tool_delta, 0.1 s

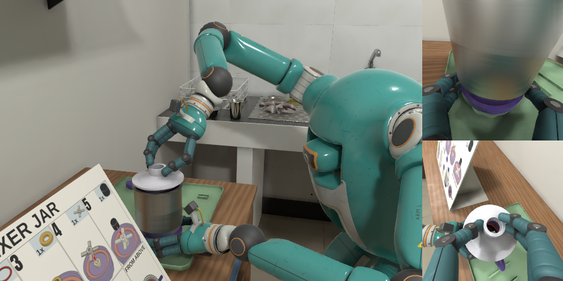R -112 331 815, -54 69 -48, -78 -20 59, 28, tips 0 -23 145, 12 18 145, -12 27 148. L -111 495 810, -78 26 57, 58 -7 81, 96, tips 0 58 146, 12 -56 147, -12 -54 147. Base. Camera 533, 0 32 95, 100 0 0

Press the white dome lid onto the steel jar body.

R501501500500500500484t500509497i500497499m500489497 L498499501500500500485t500473500i500522500m500520500
